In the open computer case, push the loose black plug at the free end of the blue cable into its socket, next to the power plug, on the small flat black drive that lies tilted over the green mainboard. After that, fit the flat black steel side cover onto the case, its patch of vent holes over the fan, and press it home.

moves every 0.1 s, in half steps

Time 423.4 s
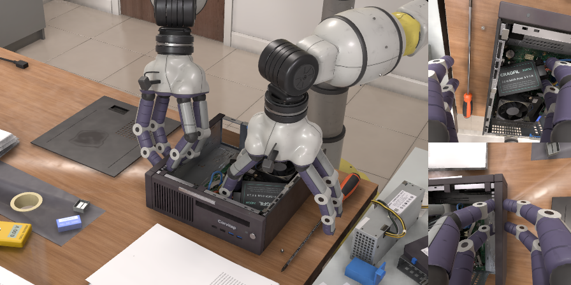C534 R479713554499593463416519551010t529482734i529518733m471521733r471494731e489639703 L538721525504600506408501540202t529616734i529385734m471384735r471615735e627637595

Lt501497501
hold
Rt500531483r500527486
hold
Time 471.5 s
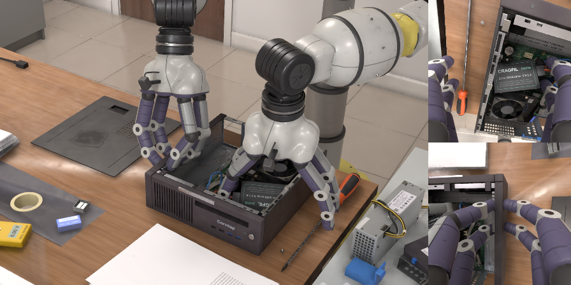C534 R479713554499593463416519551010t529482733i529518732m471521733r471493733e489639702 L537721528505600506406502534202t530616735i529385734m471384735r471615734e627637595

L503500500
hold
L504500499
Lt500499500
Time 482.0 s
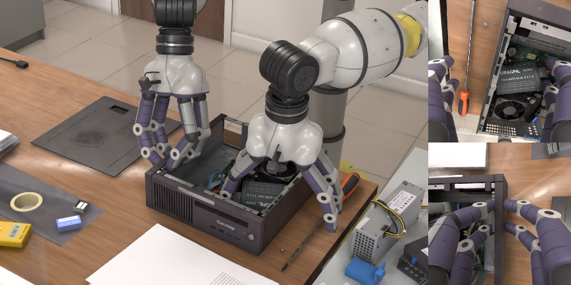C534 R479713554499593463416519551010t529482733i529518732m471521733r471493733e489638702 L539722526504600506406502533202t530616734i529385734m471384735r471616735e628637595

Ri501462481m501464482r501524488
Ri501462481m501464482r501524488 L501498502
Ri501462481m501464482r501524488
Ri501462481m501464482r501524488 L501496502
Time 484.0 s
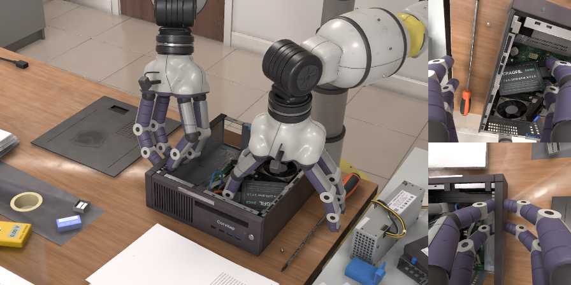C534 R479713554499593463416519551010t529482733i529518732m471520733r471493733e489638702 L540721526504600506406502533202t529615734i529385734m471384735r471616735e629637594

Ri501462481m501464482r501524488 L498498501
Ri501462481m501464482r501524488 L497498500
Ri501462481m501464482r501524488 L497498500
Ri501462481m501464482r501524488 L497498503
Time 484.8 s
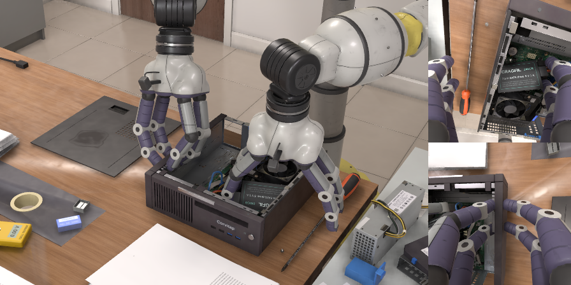C534 R479713554499593463416519551010t529482733i529518732m471521733r471493733e489638702 L539721526504600507406502533202t530614735i529385734m471384735r471616735e628637594

Ri501462481m501464482r501524488
Ri501462481m501464482r501524488 L498500501
Ri501462481m501464482r501524488
Ri501462481m501464482r501524488
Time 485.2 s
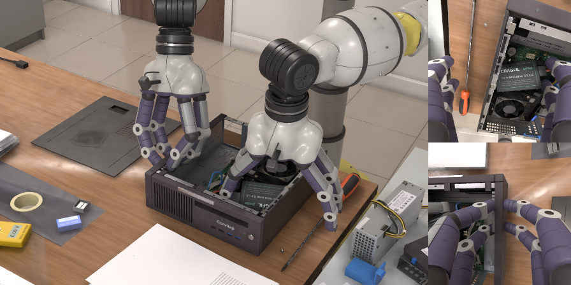C534 R479713554499593463416519551010t529482733i529518732m471520733r471493733e489638702 L539721526504600507406502533202t530615734i529385734m471384735r471616735e627637595

Ri501462481m501464482r501524488
Ri501462481m501464482r501524488
Ri501462481m501464482r501524488 L500500503
Ri501462481m501464482r501524488
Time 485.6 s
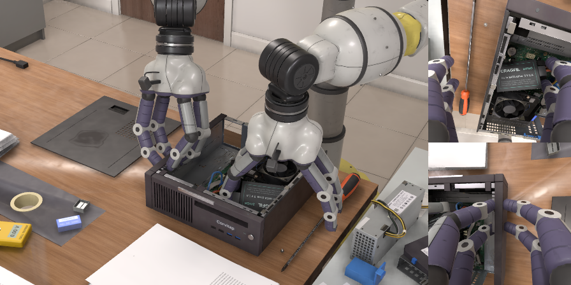C534 R479713554499593463416519551010t529482733i529518732m471521733r471493733e489638702 L538721526504600506406502533202t530615734i529385734m471384735r471616735e627637595

Ri501462481m501464482r501524488 L500500503
Ri501462481m501464482r501524488
Ri501462481m501464482r501524488 L500500503500502500500
Ri501462481m501464482r501524488 L503500503
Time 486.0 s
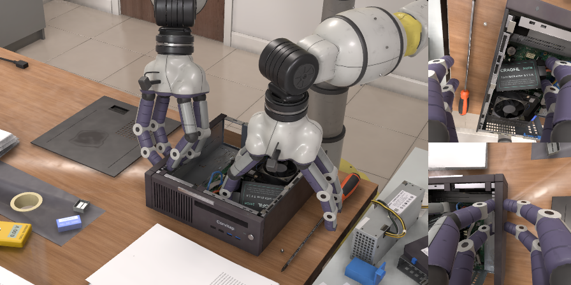C534 R479713554499593463416519551010t529482733i529518732m471521733r471493733e489638702 L538721527504600506406502534202t530615734i529385734m471384735r471616735e628637594

Ri501462481m501464482r501524488 Lt499501501
Ri501462481m501464482r501524488 L503500500
Ri501462481m501464482r501524488 L503500500
Ri501462481m501464482r501524488
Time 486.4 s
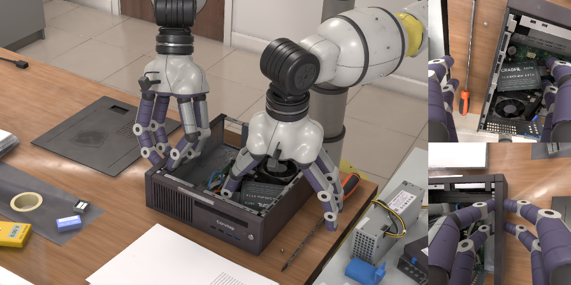C534 R479713554499593463416519551010t529482733i529518732m471521733r471493733e489638702 L539721527504600506406501534202t529616735i529385734m471384735r471616735e629637594

Ri501462481m501464482r501524488 L504500502
Ri501462481m501464482r501524488 Lt500499500
Ri501462481m501464482r501524488 L503500500
Ri501462481m501464482r501524488
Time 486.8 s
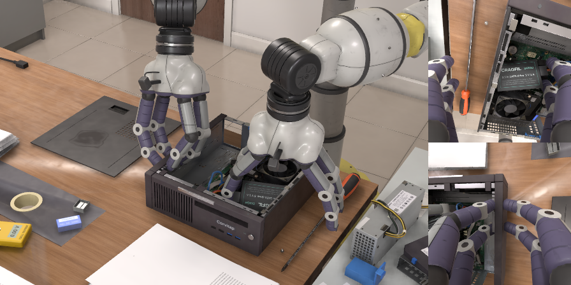C534 R479713554499593463416519551010t529482733i529518732m471521733r471493733e489638702 L539721527504600506406501534202t529617735i529385734m471384735r471616735e629637594

Ri501462482m501464483r501524489 Lt500498500
Ri501462482m501465483r501524489
Ri501462481m501464482r501524488 Lt500498500
L503500500t500498500
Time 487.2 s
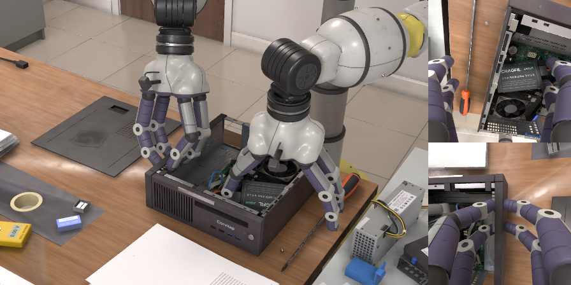C534 R479713554499593463416519551010t529482733i529518733m471521733r471493733e489638702 L539721527504600506406501534202t530616734i529385734m471384735r471616735e629637594

hold
Ri501462481m501464483r501524489 L503500500
L503500500
Lt499498501
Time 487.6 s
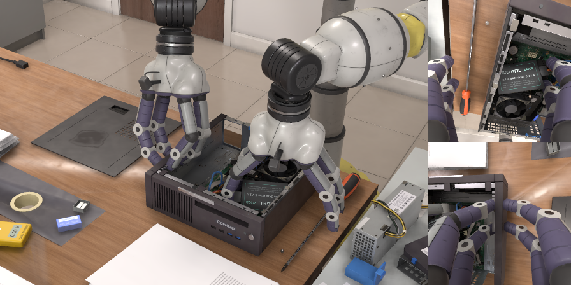C534 R479713554499593463416519551010t529482733i529518733m471521733r471493733e489638702 L540721527504600506406502534202t530616734i529385734m471384735r471616735e630637594

L504500502499500498500
L504500502t499497501
hold
Ri501462481m501464482r501525488 L504500499t500497502
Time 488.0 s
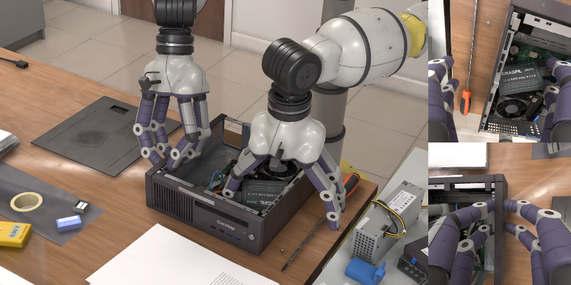C534 R479713554499593463416519551010t529482733i529518733m471520733r471493733e489638702 L540721527504600506406502534202t529616734i529385734m471384735r471616735e630637594

Lt500497502
Lt500496502
hold
hold
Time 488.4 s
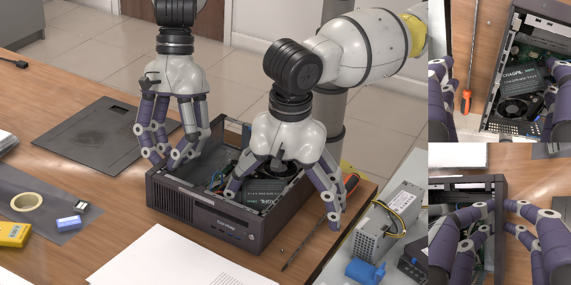C534 R479713554499593463416519551010t529482733i529518733m471520733r471493733e489638702 L541721526504600506406502534202t530616735i529385734m471384735r471616735e631638593

L503502500
L504502502500498497500t499496501
hold
L504502502
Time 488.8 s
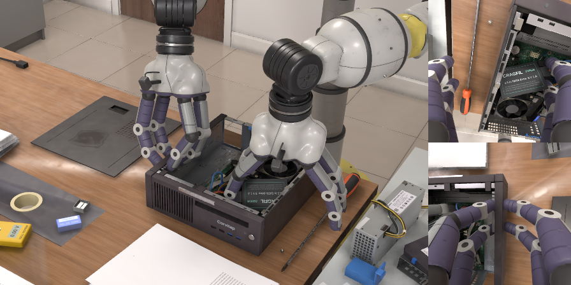C534 R479713554499593463416519551010t529482733i529518733m471520733r471493733e489638702 L541721527505600506405502532202t529616735i529385734m471384735r471616735e631638593

L506502501
L507502499t500496501
L506502501499500496500r500499500
L506502501
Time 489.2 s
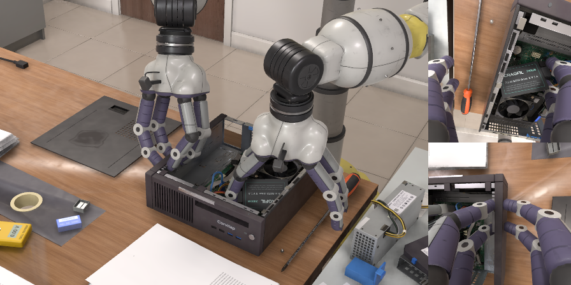C534 R479713554499593463416519551010t529482733i529518733m471520733r471493733e489638702 L542721527505600506405503532202t530616734i529385734m471384735r471616734e631638593

Lr500498500
L506504501t499495501
L506504501
L504504499499500496500
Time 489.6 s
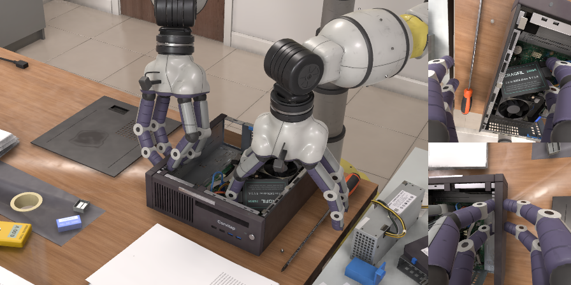C534 R479713554499593463416519551010t529482733i529518733m471520733r471493733e489638702 L542721527505600506405503532202t530616734i529385734m471384735r471616734e632638593

hold
L503502500
Lt499496502r500497501
L503502500
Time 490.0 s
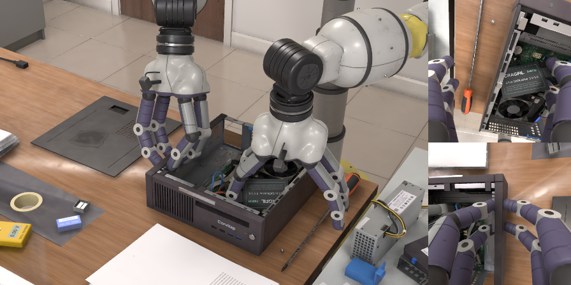C534 R479713554499593463416519551010t529482733i529518733m471520733r471493733e489638702 L542721527506600506405504531202t529615734i529385734m471384735r471616734e631638593

L500500500499502498500
L500498500500502500500
L502498499r500498501
L499498498t500497501
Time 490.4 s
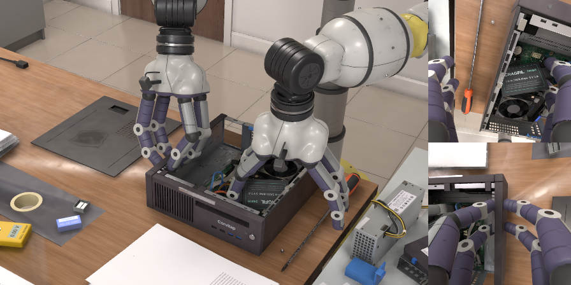C534 R479713554499593463416519551010t529482733i529518733m471520733r471493733e489638702 L542721526505600506405503532202t529613735i529385734m471384735r471615734e632637593

L497496500
L497498500500502500500r500499501
L497498500t500500501r500499501
L494498499501502502500t500501500
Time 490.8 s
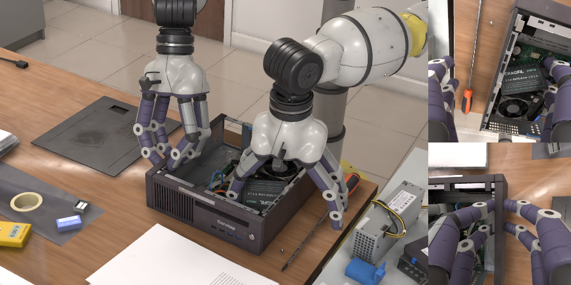C534 R479713554499593463416519551010t529482733i529518733m471521733r471493733e489638702 L541720526505600506406503533202t529612736i529385734m471384735r471614735e630637593

L494498499r500499501
L494500499t500502499
Lt500502499r500501500
L494500502498502501500t500502499
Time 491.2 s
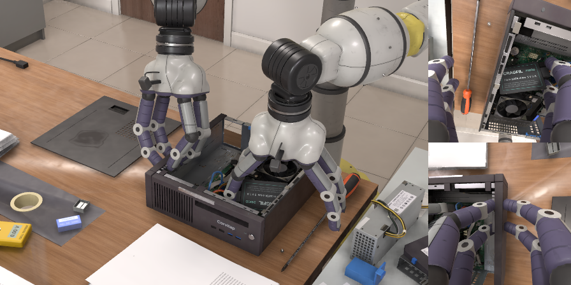C534 R479713554499593463416519551010t529482733i529518733m471520733r471493733e489638702 L540720526505600506406502533202t529614735i529385734m471384735r471614736e629637594

L494498502r500501499
L494500502
L493500501
L494500502
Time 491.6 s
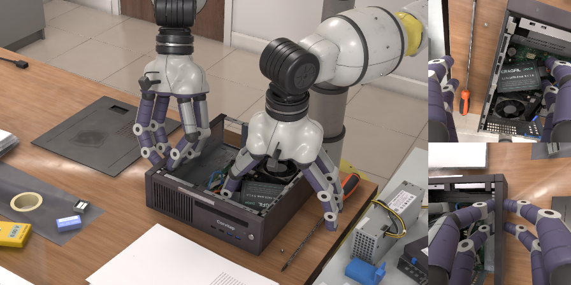C534 R479713554499593463416519551010t529482733i529518733m471521733r471493733e489638702 L539720526504600506406502534202t529615735i529385734m471384735r471615735e628637594

L494498502
L494500502
L496500501
hold
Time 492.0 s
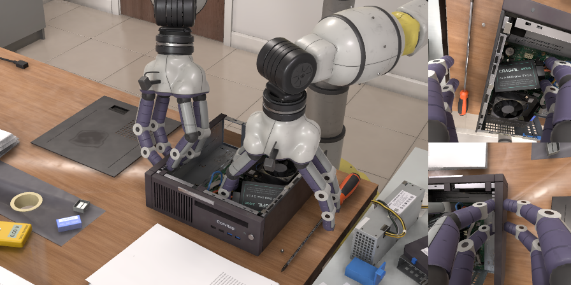C534 R479713554499593463416519551010t529482733i529518733m471521733r471493733e489638702 L538720527504600506406502534202t529615735i529385734m471384735r471615735e627637595

hold
L500500500
hold
hold
L498500501
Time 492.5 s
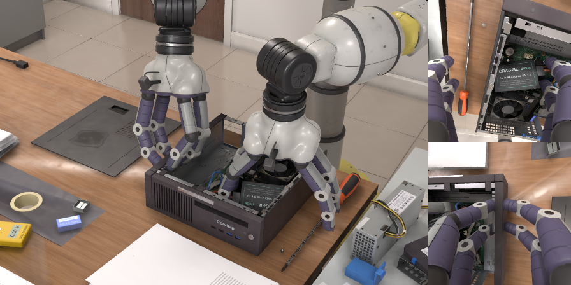C534 R479713554499593463416519551010t529482733i529518733m471521733r471493733e489638702 L537721526504600506406502534202t529615735i529385734m471384735r471615735e627637595

L498500504t500501500
L497500505
L498500504
L500502503
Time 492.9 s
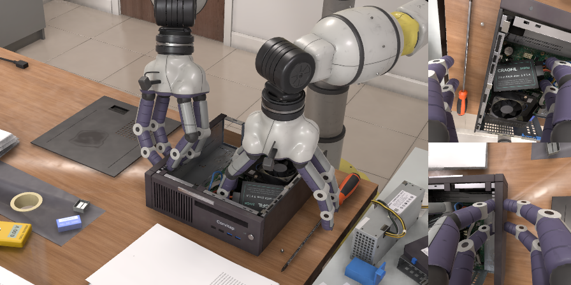C534 R479713554499593463416519551010t529482733i529518733m471521733r471493733e489638702 L537721527504600506406502534202t529615735i529385734m471384735r471615735e627637595

hold
L501502502
L500504500
hold
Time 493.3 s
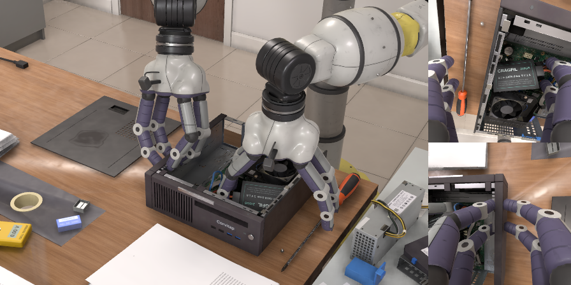C534 R479713554499593463416519551010t529482733i529518733m471521733r471493733e489638702 L537721527504600506406502534202t529616735i529385734m471384735r471615735e627637595

L501504502
L500504500t500499499
hold
L499500498
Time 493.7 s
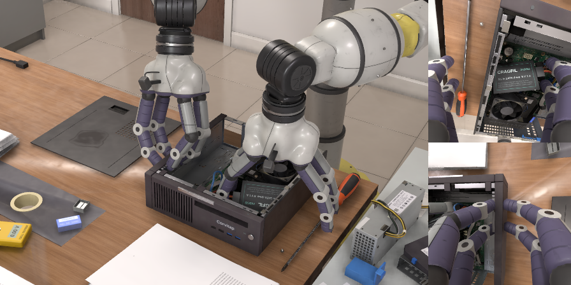C534 R479713554499593463416519551010t529482733i529518733m471521733r471493733e489638702 L537722527503600506406501534202t529615734i529385734m471384735r471615735e627637595

L500500497
Lt500500501
hold
hold
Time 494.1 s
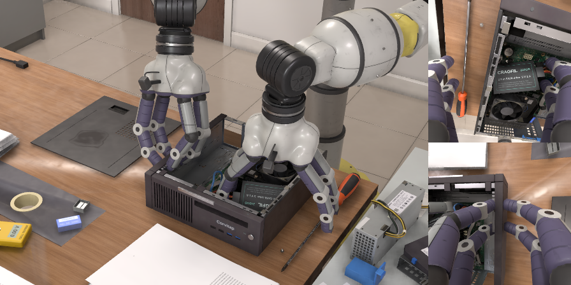C534 R479713554499593463416519551010t529482733i529518733m471521733r471493733e489638702 L537722527503600506406501534202t529615734i529385734m471384735r471615735e626637595

hold
hold
hold
L501498502
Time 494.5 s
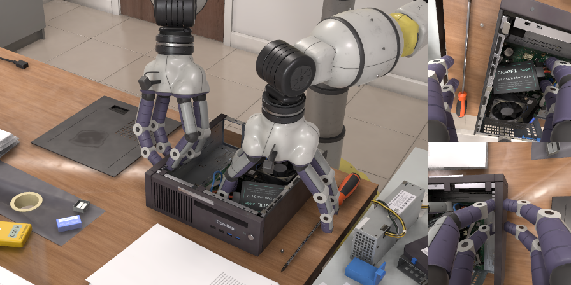C534 R479713554499593463416519551010t529482733i529518733m471521733r471493733e489638702 L537722527504600506406501534202t529615735i529385734m471384735r471615735e626637595

L498494501t501500500
L498494501
L497494503
L498494501t499500500
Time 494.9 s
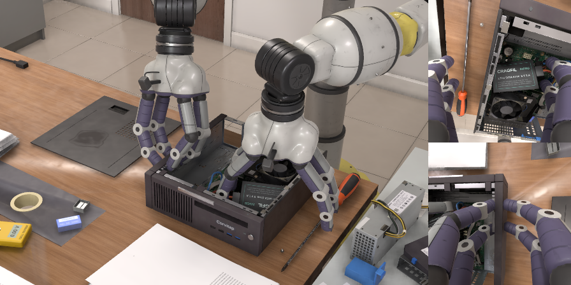C534 R479713554499593463416519551010t529482733i529518733m471521733r471493733e489638702 L537721527504600506406502534202t530615735i529385734m471384735r471615735e626637595

L498492501
hold
hold
hold
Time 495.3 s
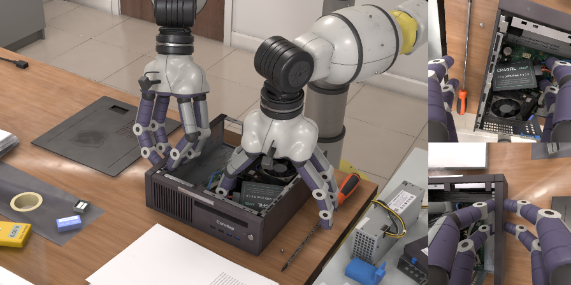C534 R479713554499593463416519551010t529482733i529518733m471521733r471493733e489638702 L536720527504600506406502534202t529615735i529385734m471384735r471615735e626636595

L500500503
L499500506
L501500507
L502500506r500501500
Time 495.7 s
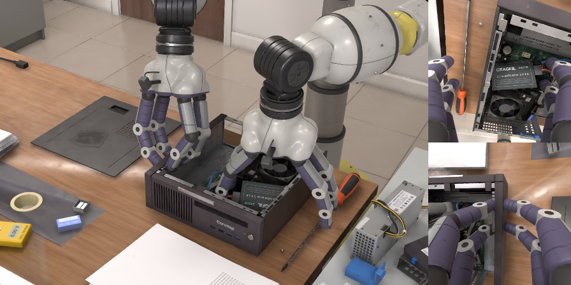C534 R479713554499593463416519551010t529482733i529518733m471521733r471493733e489638702 L536720528504600506406502533202t529615735i529385734m471384735r471615735e627637595

hold
L500502503
L498504501
hold
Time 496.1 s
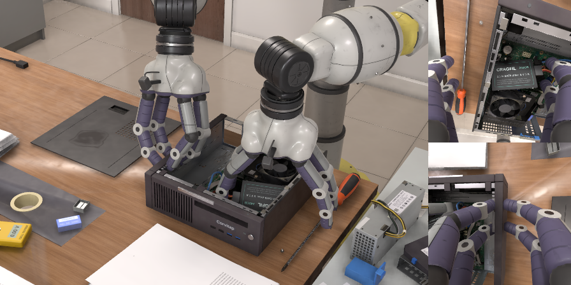C534 R479713554499593463416519551010t529482733i529518733m471521733r471493733e489638702 L536721528504600506406502533202t529615735i529385734m471384735r471616735e627637595

L500502500
L500502497
L500504497
Lr500500499
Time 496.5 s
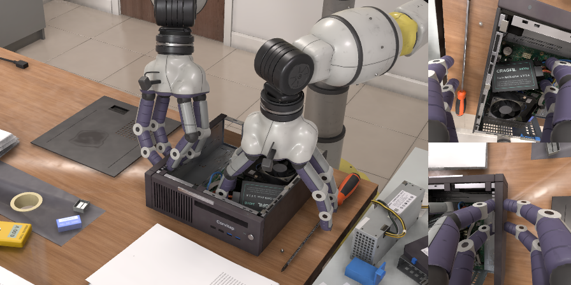C534 R479713554499593463416519551010t529482733i529518733m471521733r471493733e489638702 L536721527504600506406502533202t529615735i529385734m471384735r471616735e626637595

L499502498500500500500
L499502496
hold
hold
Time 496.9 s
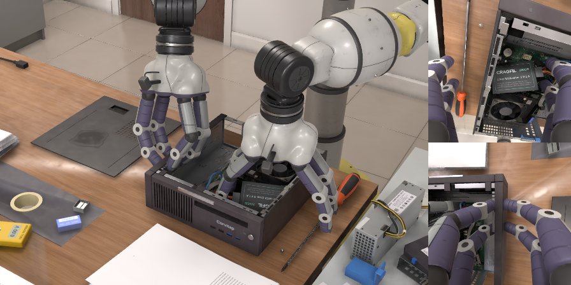C534 R479713554499593463416519551010t529482733i529518733m471521733r471493733e489638702 L536722527504600507406501533202t529615735i529385734m471384735r471615734e625637596

Lr500500501
hold
hold
L501500502
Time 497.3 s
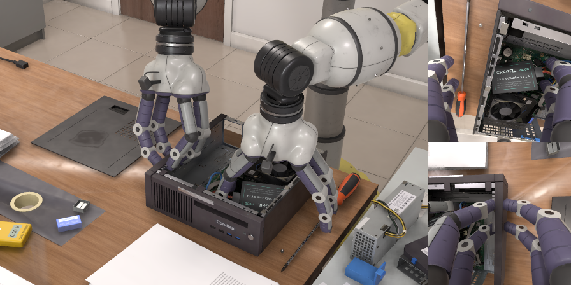C534 R479713554499593463416519551010t529482733i529518733m471521733r471493733e489638702 L536722527504600506406502533202t529615735i529385734m471384735r471615735e625637596

hold
L501498502
L501498502
hold
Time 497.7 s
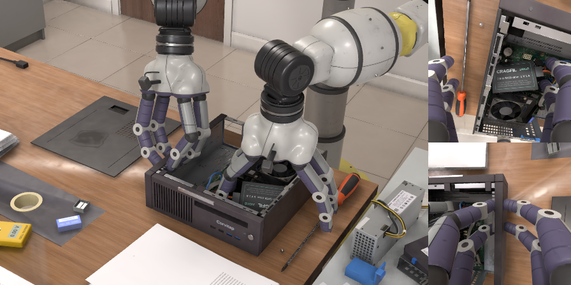C534 R479713554499593463416519551010t529482733i529518733m471521733r471493733e489638702 L536722527504600506406502533202t529615735i529385734m471384735r471615735e626637595

L504500502r500500499
L506500501
hold
L504498499
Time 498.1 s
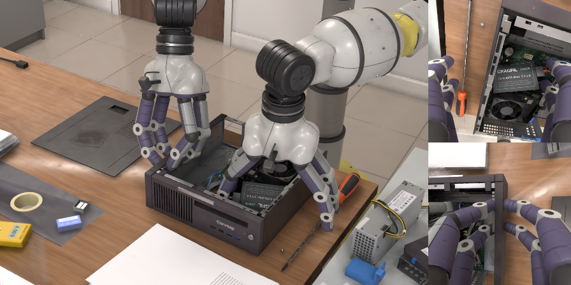C534 R479713554499593463416519551010t529482733i529518733m471521733r471493733e489638702 L537722527504600506406502533202t529616735i529385734m471384735r471615734e627637595

hold
Lt501500500
L501500502r500500501
hold
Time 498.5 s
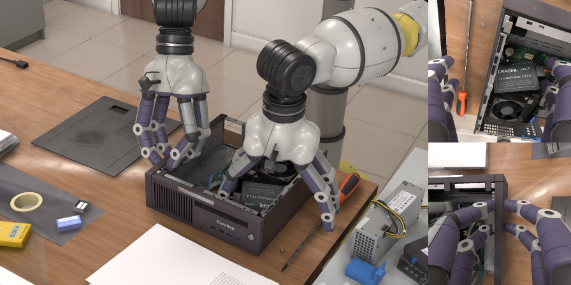C534 R479713554499593463416519551010t529482733i529518733m471521733r471493733e489638702 L537722527504600506406502533202t530616734i529385734m471384735r471616734e627637595

Lt500499500
hold
Lr500499500
L502500499
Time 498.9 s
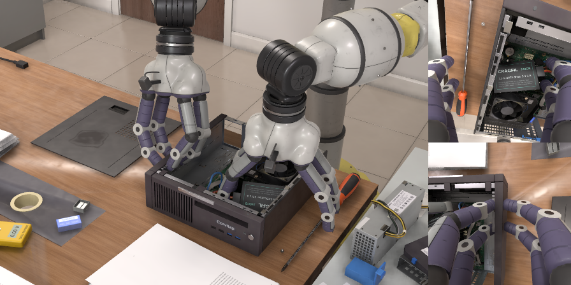C534 R479713554499593463416519551010t529482733i529518733m471521733r471493733e489638702 L537722527504600506406502533202t530616734i529385734m471384735r471616735e627637595

L500500497r500499500
L500500497
L500498497t499499501
L500498497r500499500
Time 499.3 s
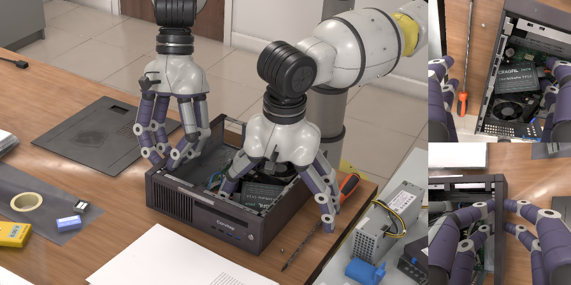C534 R479713554499593463416519551010t529482733i529518733m471521733r471493733e489638702 L538722526504600506406501533202t530616734i529385734m471384735r471615735e626637595

hold
L501500502r500501500
Lr500501500
L503500503
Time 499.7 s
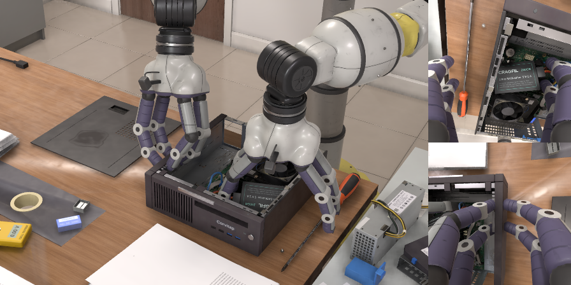C534 R479713554499593463416519551010t529482733i529518733m471520733r471493733e489638702 L538722526504600506406502533202t529616735i529385734m471384735r471616735e626637595

L501500504
Lt500499500
L501500502
L503500500
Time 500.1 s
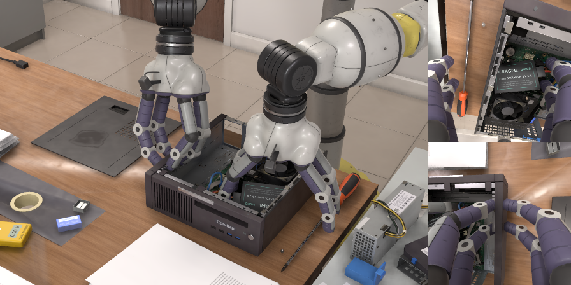C534 R479713554499593463416519551010t529482733i529518733m471520733r471493733e489638702 L538722527504600506406502533202t529616735i529385734m471384735r471616735e627637595

L504500502t501499500
L504500502t501498500
L503500500
hold
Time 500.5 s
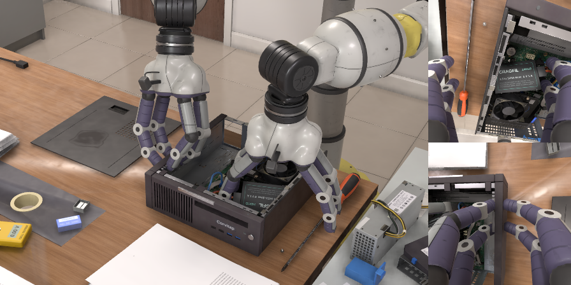C534 R479713554499593463416519551010t529482733i529518733m471520733r471493733e489638702 L538722527504600506406501533202t530616734i529385734m471384735r471616734e628637594

hold
Lt499498501r500499500
L500498500
L499496498
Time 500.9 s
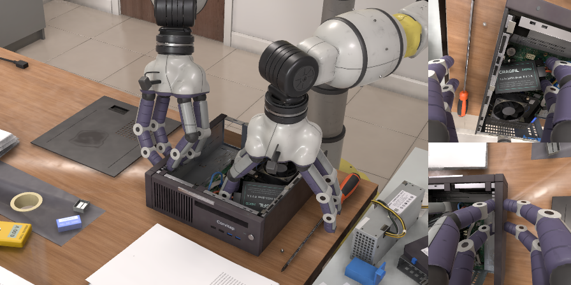C534 R479713554499593463416519551010t529482733i529518733m471521733r471493733e489638702 L538722526504600506406501533202t530615734i529385734m471384735r471615734e628637595

hold
hold
L500498497
Lt500499501
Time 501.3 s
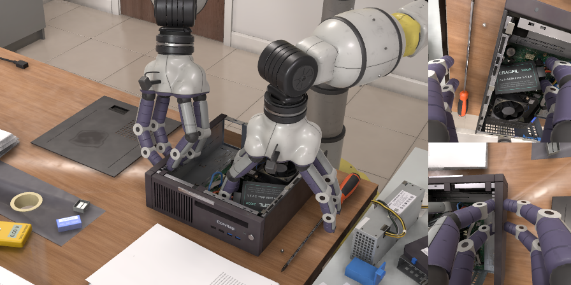C534 R479713554499593463416519551010t529482733i529518733m471520733r471493733e489638702 L538721526504600506406502533202t529615735i529385734m471384735r471615734e627637595

L499498498
Lr500501500
hold
Lt500500499
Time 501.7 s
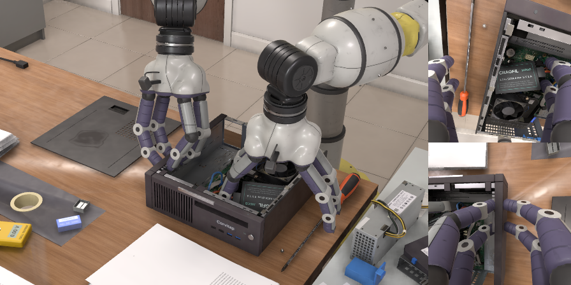C534 R479713554499593463416519551010t529482733i529518733m471520733r471493733e489638702 L538721526504600506406502533202t529614735i529385734m471384735r471616734e626637595

hold
Lt500501500
hold
hold
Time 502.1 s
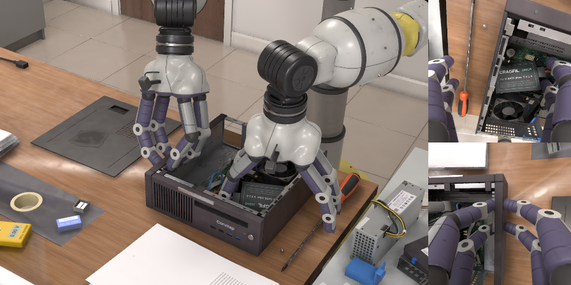C534 R479713554499593463416519551010t529482733i529518733m471520733r471493733e489638702 L538721526504600506406502533202t529615735i529385734m471384735r471616734e626637595

L501500502
hold
L501500502t500500499
L501500504
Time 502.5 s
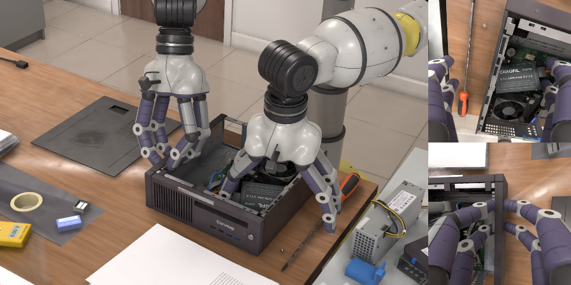C534 R479713554499593463416519551010t529482733i529518733m471520733r471493733e489638702 L538721526504600506406502533202t529616735i529385734m471384735r471616734e627637595

hold
L501500502
hold
L501500502
